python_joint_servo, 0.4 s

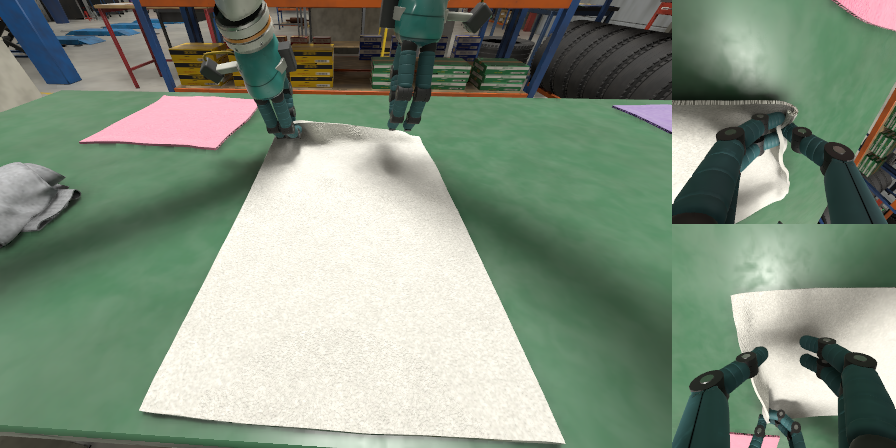R joints 91 32 -77 56 -88 81 41, 590 -94 894, 0 5 -100, -100 -1 0, 34, tips 0 -26 146, 12 25 147, -12 25 147. L joints 80 38 -74 75 -117 59 57, 631 78 859, 43 -15 -89, 90 -1 44, 0, tips 0 5 145, 12 -7 148, -12 -9 143. Torso joints 478. Base. Head 0 43. Camera 191 0 1037, 73 0 -68, 0 -100 0
right.servo_j([1.591, 0.552, -1.352, 0.973, -1.530, 1.413, 0.723])
right.gripper.move(0.034)
right.move_thumb(0.000, -0.026, 0.146)
right.move_index(0.012, 0.025, 0.147)
right.move_middle(-0.012, 0.025, 0.147)
left.servo_j([1.403, 0.659, -1.286, 1.317, -2.041, 1.028, 1.002])
left.gripper.move(0.000)
left.move_thumb(0.000, 0.005, 0.145)
left.move_index(0.012, -0.007, 0.148)
left.move_middle(-0.012, -0.009, 0.143)
torso.move(0.478)
base.move(0.000, 0.000, 0.000)
head.move(0.000, 0.749)

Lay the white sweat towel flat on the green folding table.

right.servo_j([1.590, 0.550, -1.352, 0.969, -1.530, 1.413, 0.720])
right.gripper.move(0.035)
right.move_index(0.012, 0.025, 0.146)
right.move_middle(-0.012, 0.026, 0.147)
left.servo_j([1.380, 0.725, -1.286, 1.454, -2.073, 1.057, 1.083])
left.move_thumb(0.000, -0.016, 0.132)
left.move_index(0.012, 0.014, 0.137)
left.move_middle(-0.012, 0.001, 0.139)
base.move(0.023, -0.006, -0.003)
